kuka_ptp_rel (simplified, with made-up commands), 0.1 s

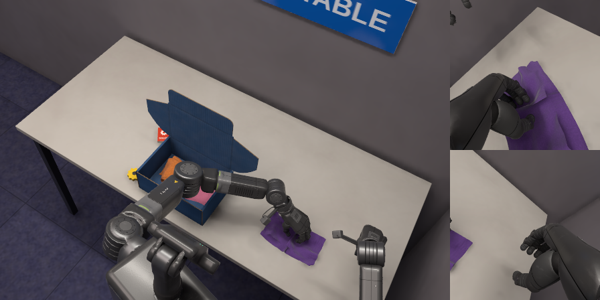R joints 74 46 -61 90 60 -67 25, 604 -227 976, 6 2 -100, 96 28 7, 40, tips 14 19 124, 21 74 126, 4 74 125, -13 74 122, -27 77 110. L joints 72 18 -83 68 93 -49 -35, 543 -23 814, 0 -2 -100, -25 97 -2, 25, tips 16 -31 123, 21 -69 124, 4 -73 125, -13 -71 121, -28 -72 109. Torso joints 283. Base. Camera -168 -320 2297, 43 40 -81, 72 -69 4

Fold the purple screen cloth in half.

R: GRIP(40.2)
L: GRIP(31.1)
L: SET_thumb({thumb_x -0.2, thumb_y 4.4, thumb_z 1.4})
L: SET_index({index_x 0.0, index_y -3.4, index_z 1.1})
L: SET_middle({middle_x 0.0, middle_y -1.7, middle_z 1.1})
L: SET_ring({ring_x 0.0, ring_y -3.6, ring_z 0.0})
L: SET_little({little_x 0.2, little_y -3.0, little_z 0.2})
